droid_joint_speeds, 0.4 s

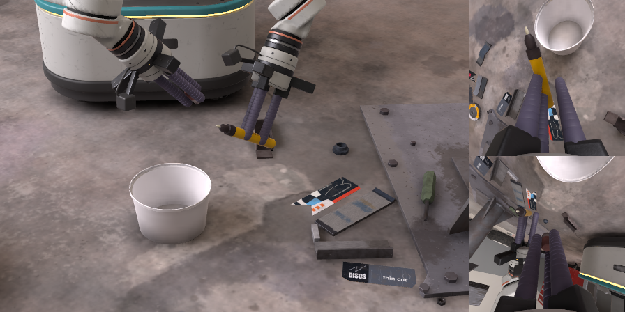R joints 95 14 52 77 -8 -47 23, 587 103 234, -23 63 -74, 7 -75 -66, 17. L joints 113 28 14 108 -34 17 -59, 606 204 161, 44 -35 -82, -81 -55 -20, 27. Torso joints 163. Camera 1796 113 888, -84 4 -54, 5 100 0

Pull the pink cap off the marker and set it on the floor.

[0.29, -0.66, -0.52, 0.38, -0.99, 0.62, 1.13, 1.00, -0.25, -0.54, -0.13, -0.72, 0.66, -0.92, 0.58, 1.00, 0.004]
